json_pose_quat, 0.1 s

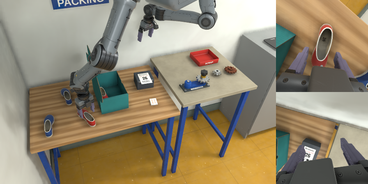R 331 -186 288, 17 2 -98, -7 -100 -3, 94. L 263 423 61, 0 -1 -100, 12 99 -1, 68. Base. Camera -623 979 1083, 50 -57 -65, -75 -66 0
{"right": {"position": [0.331, -0.186, 0.288], "rotation": [0.013, -0.995, 0.036, -0.087], "gripper": 0.094}, "left": {"position": [0.263, 0.423, 0.061], "rotation": [0.001, -0.058, -0.998, 0.003], "gripper": 0.068}, "base": [0.000, 0.000, 0.000]}

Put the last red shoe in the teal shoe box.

{"right": {"position": [0.331, -0.186, 0.289], "rotation": [0.013, -0.996, 0.036, -0.086]}, "left": {"position": [0.262, 0.423, 0.036], "rotation": [-0.001, -0.058, -0.998, 0.002], "gripper": 0.062}}
